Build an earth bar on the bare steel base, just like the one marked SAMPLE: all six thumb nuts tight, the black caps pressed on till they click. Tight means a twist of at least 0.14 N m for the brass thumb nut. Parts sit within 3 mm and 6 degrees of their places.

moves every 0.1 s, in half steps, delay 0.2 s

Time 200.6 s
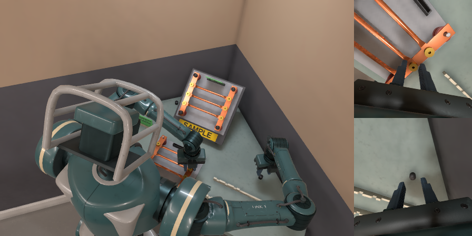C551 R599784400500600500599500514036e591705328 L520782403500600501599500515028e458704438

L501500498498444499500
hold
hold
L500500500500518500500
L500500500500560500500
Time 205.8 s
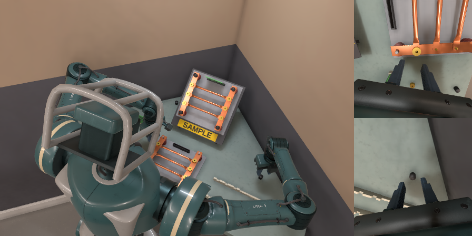C551 R599784400500600500599500514036e591705328 L477778442500600500436500423038e409693452

L416514576499430502500
L421514573500438500500
L425516568502446501500
L438518555502458501500
L458520537500472500500e485502495
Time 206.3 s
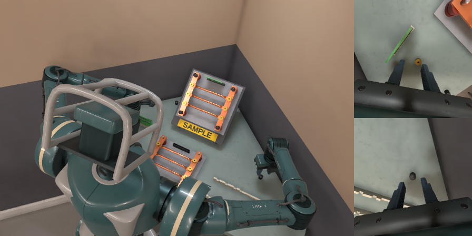C551 R599784400500600500599500514036e591705328 L455781462500600500501500400038e389694448

L479514520500486500500e498498499
hold
hold
L500518500
L500538500
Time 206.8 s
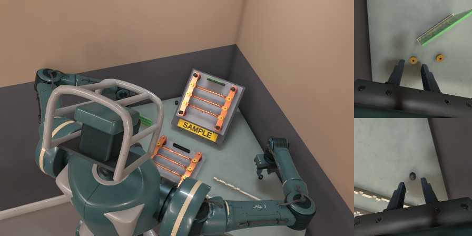C551 R600784400500600500599500514036e591705328 L446785471500600500524500403038e383695447

L498542499
L498534499500498500462
L500518500
hold
hold
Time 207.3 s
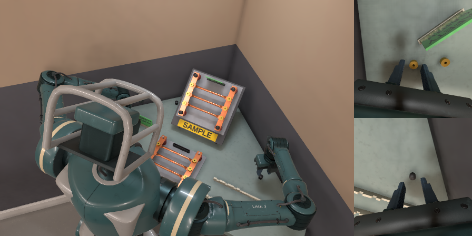C551 R600784400500600500599500514036e591705328 L445793471500600500524500403033e385699447

L500500500
hold
L501496498
L504480495500494500500
L511462487500484500500
L527454463500468500500
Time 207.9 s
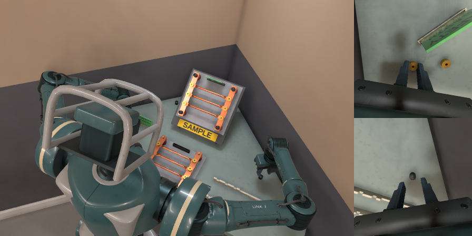C551 R599784400500600500599500514036e591705328 L445794471500600500525500403019e386699447

L543452440500450500500
L553458427500436500500e523484512
L560462421498424499500e538484512
L560470419498416499500e544490514
L560472421498414499500e550494514
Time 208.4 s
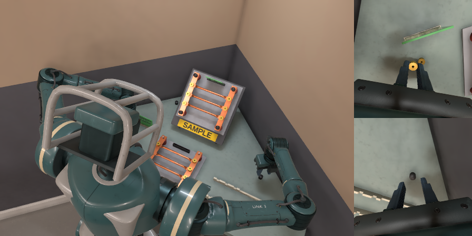C551 R599784400500600500599500514036e591705328 L454782459500600501557501418019e387695448

L560474419499416497500
L561476417499418497500
L558482418498430499500
L554486425498444499500
L540496443498460499500e558504504
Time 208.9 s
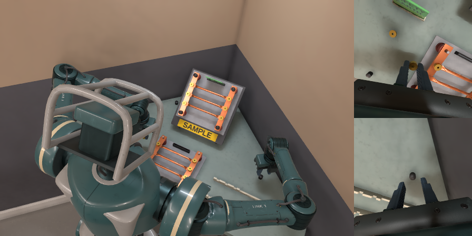C551 R599784400500600500599500514036e591705328 L470775437500600500598500481019e401694452

L526504464500474500500e539502502
L511506485500486500500e518502502
L504504495
L500500500
hold
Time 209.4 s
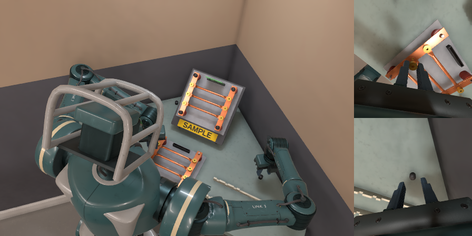C551 R599784400500600500599500514036e591705328 L479774424499600500599501514019e414695453

L500502500
L500514500
L500528500
L500530500
L500524500
L500518500
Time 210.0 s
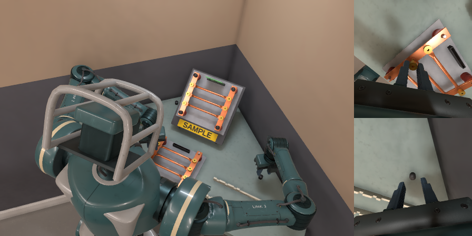C551 R599784400500600500599500514036e591705328 L479777424500600500599500514019e414697453

L500516500500508500500
L500510500500548500500
L500504500500592500500e508484501
L500502500500614500500
L500502500500618500500
